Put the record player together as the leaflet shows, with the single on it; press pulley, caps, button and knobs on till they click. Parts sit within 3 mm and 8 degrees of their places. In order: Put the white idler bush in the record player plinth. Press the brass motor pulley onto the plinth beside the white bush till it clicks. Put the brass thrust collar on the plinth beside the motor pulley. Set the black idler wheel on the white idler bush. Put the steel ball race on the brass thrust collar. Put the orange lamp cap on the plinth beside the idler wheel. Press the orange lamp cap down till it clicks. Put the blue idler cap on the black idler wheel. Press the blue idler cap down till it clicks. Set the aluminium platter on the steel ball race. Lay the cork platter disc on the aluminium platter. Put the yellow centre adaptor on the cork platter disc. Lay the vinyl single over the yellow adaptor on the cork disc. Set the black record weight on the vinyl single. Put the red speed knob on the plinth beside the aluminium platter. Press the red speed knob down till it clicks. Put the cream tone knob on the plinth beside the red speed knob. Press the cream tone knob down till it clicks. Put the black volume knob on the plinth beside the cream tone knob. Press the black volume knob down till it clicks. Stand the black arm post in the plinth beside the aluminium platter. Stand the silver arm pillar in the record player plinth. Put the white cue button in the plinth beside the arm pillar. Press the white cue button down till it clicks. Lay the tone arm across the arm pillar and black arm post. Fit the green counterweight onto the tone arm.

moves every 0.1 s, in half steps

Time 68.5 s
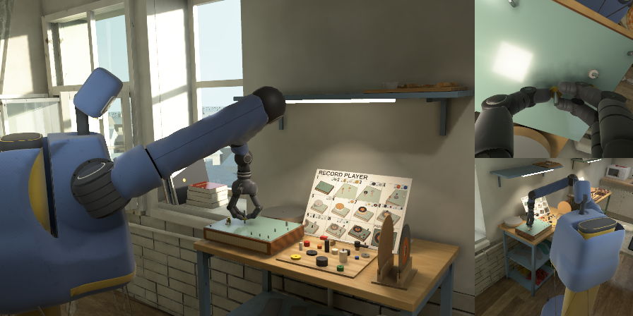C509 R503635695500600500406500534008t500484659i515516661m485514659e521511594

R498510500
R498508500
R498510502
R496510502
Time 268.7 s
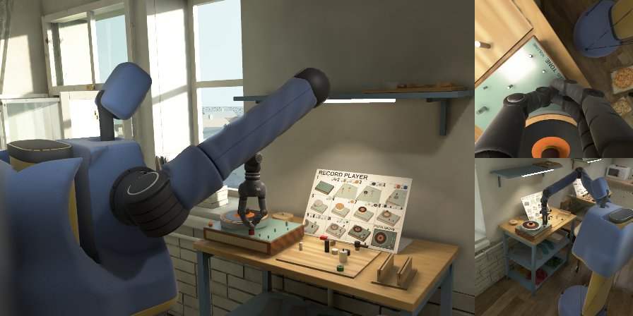C509 R509629659497600494402496482000t500497674i515504677m485505676e551498570

R497508500t500514491i500487493m500489494
R497516500t500511493i500489495m500491496
R497522500t500508495i500492496m500495497
R497532500t500522486i500481490m500483491
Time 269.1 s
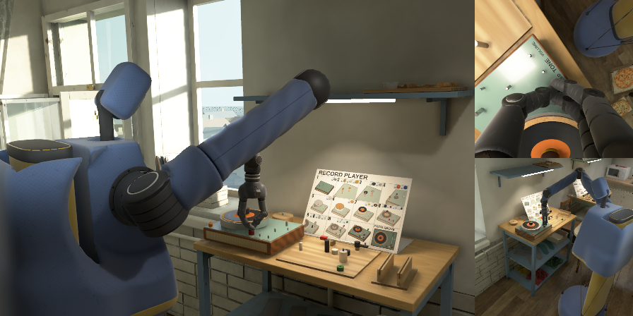C509 R509631659497600494402496482000t500497673i515504676m485505675e551500571

R497540500t500535474i500470482m500472483
R497542500
R498538499
R500516500t500533477m500473485
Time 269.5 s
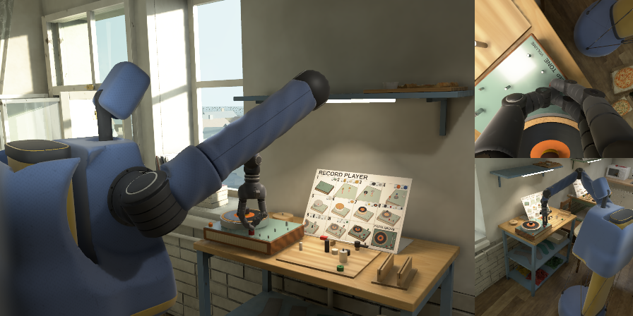C509 R509631659497600494402496482000t500498672i515503675m485504674e551501571

R500494500e499492494
R500488500e498488493
Rt500533476i500470483m500472484
R494490498
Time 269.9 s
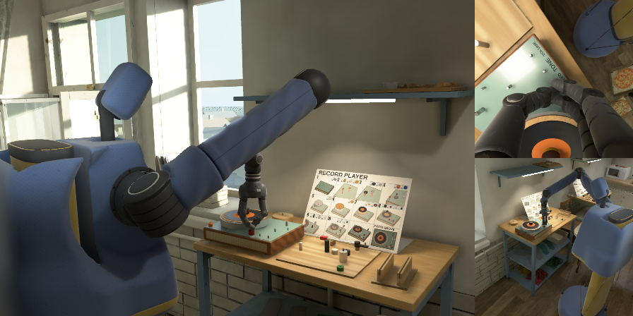C509 R510630659497600494402496482000t500499673i515503676m485504675e551499571

hold
hold
hold
R510478498t500530478i500474484m500475486
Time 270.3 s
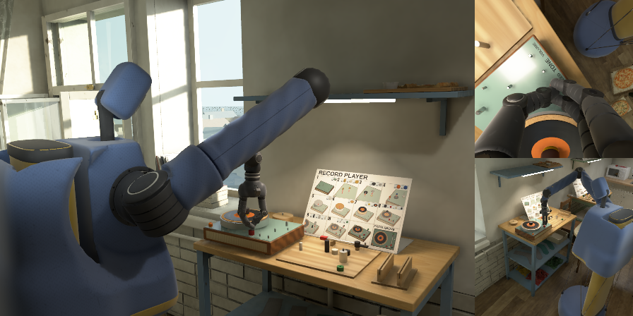C509 R510629659497600494402496482000t500498673i515503676m485504675e551499570

R528458491500498500500t500512491i500490493m500491494
R562456478503484500500t500488501i500511500m500511501
R593470467503470500500t500477503i500521502m500520503e517476437
R615484462503464500500t500478504i500520504m500519504e519480435
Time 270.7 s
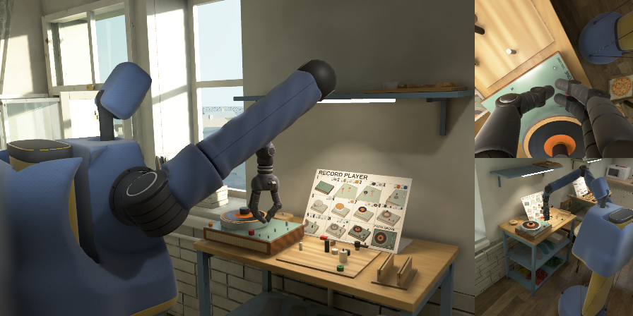C509 R522622655497600495404496471000t500490673i515511676m485511676e553494560

R621494462503464500500e521490440
R621498462503464500500t500495501i500505501e524496442
R621498462503466497500i500501500m500501500e520498447
R621498462503466497500e526510446
